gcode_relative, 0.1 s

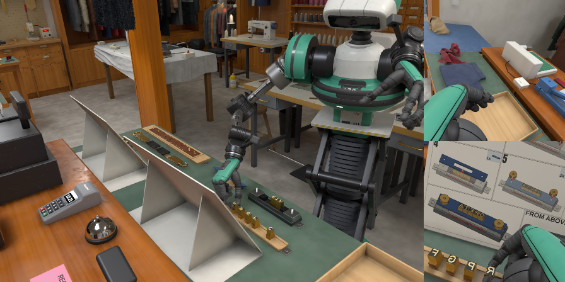R 576 -215 883, 18 41 -90, 92 -40 1, 1, tips 15 35 125, 16 59 125, 6 43 71, -10 40 63, -21 40 57. L 528 148 1225, 62 -47 -63, -58 -81 4, 96, tips 15 12 123, 21 -106 124, 4 -106 125, -13 -107 122, -28 -104 102. Camera 1339 213 1499, -76 -50 -42, -53 85 -5

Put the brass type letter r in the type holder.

T1 G91 G1 X-11.7 Y6.3 Z8.3 A0.0 B0.0 C0.0 S0.3
T1 M100 (little) 0.0 1.0 -0.7
